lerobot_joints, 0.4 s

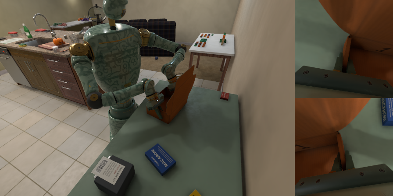R joints 64 17 -76 98 60 -102 -86, 536 -19 37, 52 6 -85, 21 -98 6, 11. L joints 70 50 -88 121 60 -97 -62, 490 222 38, 53 11 -84, 19 -98 -1, 9. Torso joints 290. Base. Camera 960 -458 638, -63 50 -60, 65 76 -5
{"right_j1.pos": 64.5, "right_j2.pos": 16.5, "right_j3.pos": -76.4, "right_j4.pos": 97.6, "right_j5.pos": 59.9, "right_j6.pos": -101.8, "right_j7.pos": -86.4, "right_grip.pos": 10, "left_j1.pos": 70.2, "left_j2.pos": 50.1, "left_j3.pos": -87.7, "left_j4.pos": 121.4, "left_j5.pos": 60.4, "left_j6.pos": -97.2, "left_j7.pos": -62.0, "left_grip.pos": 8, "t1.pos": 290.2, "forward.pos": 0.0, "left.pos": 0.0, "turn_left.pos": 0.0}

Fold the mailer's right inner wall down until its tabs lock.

{"right_j1.pos": 64.1, "right_j2.pos": 15.4, "right_j3.pos": -77.7, "right_j4.pos": 95.4, "right_j5.pos": 58.8, "right_j6.pos": -102.5, "right_j7.pos": -86.0, "right_grip.pos": 8, "left_j1.pos": 69.4, "left_j2.pos": 50.0, "left_j3.pos": -88.2, "left_j4.pos": 120.8, "left_j5.pos": 58.9, "left_j6.pos": -95.6, "left_j7.pos": -62.8, "left_grip.pos": 0, "t1.pos": 288.7, "forward.pos": -0.1, "left.pos": 0.0, "turn_left.pos": 0.0}
